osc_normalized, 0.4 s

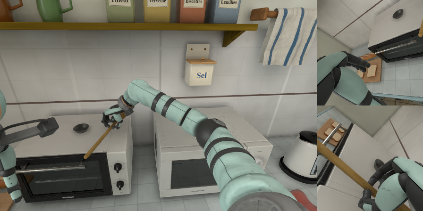R 591 -348 68, 5 11 -99, 87 49 10, 1, tips 15 28 90, 16 46 92, 5 38 53. L 404 -42 192, 0 0 -100, -100 0 0, 81, tips 13 10 103, 18 -89 104, 3 -89 105. Camera 62 -68 444, 62 -65 -43, -72 -69 1

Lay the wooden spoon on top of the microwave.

[-0.286, -0.540, 0.010, -0.008, 0.016, -0.150, 1.00, -0.006, -0.007, 0.000, 0.000, 0.000, 0.000, 0.000, 0.000, 0.000, 0.001, -0.003, 0.000, 0.000, 0.000, 0.000, -1.00, 0.000, 0.000, 0.000, 0.000, 0.000, 0.000, 0.000, 0.000, 0.000]
